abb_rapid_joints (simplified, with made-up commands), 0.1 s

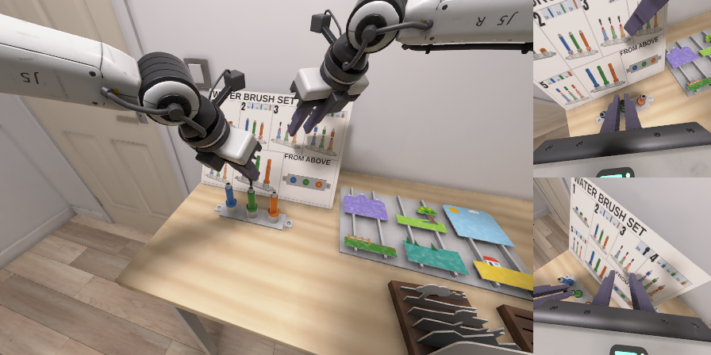R joints 137 41 -122 100 -81 60 45, 586 -195 1066, 57 10 -82, 17 -98 0, 33. L joints 131 14 -121 100 -73 39 37, 518 -58 997, 41 -39 -82, -69 -73 0, 10. Torso joints 287. Base. Head -12 38. Camera 154 -18 1269, 77 -16 -62, -21 -98 0
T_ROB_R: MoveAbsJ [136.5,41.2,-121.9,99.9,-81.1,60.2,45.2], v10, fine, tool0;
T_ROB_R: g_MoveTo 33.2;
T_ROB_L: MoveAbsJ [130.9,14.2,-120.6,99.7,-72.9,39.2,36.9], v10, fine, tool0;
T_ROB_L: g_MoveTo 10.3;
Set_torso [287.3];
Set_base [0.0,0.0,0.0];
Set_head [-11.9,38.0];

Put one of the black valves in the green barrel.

T_ROB_R: MoveAbsJ [136.5,41.1,-121.9,99.9,-81.0,60.2,45.2], v10, fine, tool0;
T_ROB_L: MoveAbsJ [130.8,14.3,-120.7,99.9,-73.0,39.1,36.9], v10, fine, tool0;
T_ROB_L: g_MoveTo 0.0;
Set_base [-0.1,0.0,0.0];
